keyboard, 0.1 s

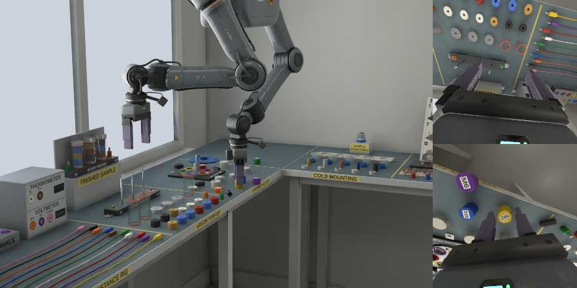R 78 630 2519, 0 100 0, 9 0 -100, 42. L -251 416 2158, 0 100 0, -42 0 -91, 94. Base. Camera 662, 0 19 98, 100 1 0

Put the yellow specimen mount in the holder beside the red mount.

R> f1
